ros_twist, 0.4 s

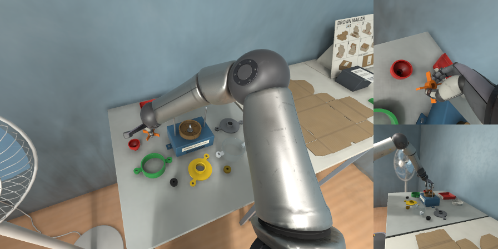R 578 -67 63, 0 -1 -100, 100 -1 0, 18, tips 12 23 104, 19 53 106, 5 54 105, -8 36 47. Base. Head -22 48. Camera 124 -31 580, 62 -26 -74, -38 -92 0

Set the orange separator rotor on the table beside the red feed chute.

twist: {linear: {x: 0.000, y: -0.001, z: -0.072}, angular: {x: 0.00, y: 0.00, z: 0.00}}
gripper: {position: 0.003}
thumb: {thumb_x: 0.000, thumb_y: 0.000, thumb_z: 0.000}
index: {index_x: 0.000, index_y: 0.000, index_z: 0.000}
middle: {middle_x: 0.000, middle_y: 0.000, middle_z: 0.000}
ring: {ring_x: 0.000, ring_y: 0.000, ring_z: 0.000}
cmd_vel: {linear: {x: 0.000, y: 0.000}, angular: {z: 0.000}}
head: {pan: 0.00, tilt: 0.00}
